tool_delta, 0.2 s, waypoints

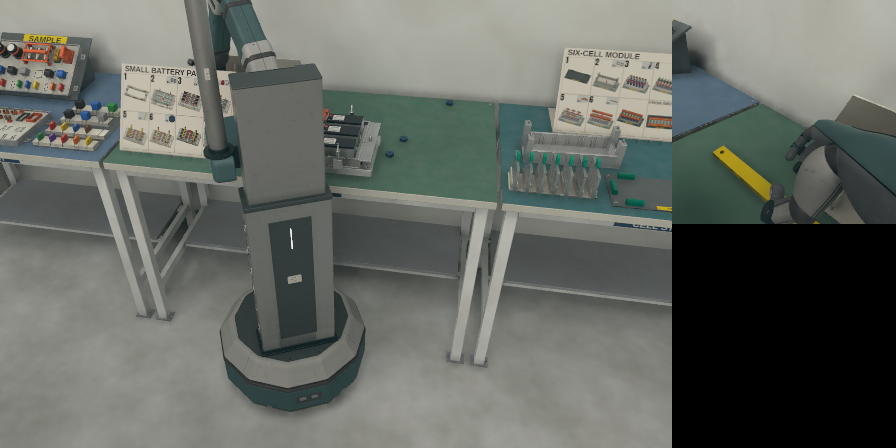R -531 1023 2115, -42 91 0, 0 0 100, 22, tips 17 21 106, 16 73 108, 6 44 74. Base. Camera 1947, -1 63 78, 100 1 0

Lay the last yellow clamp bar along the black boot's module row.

R486500529499500500501t500500500i500500500m500500500 B500500500
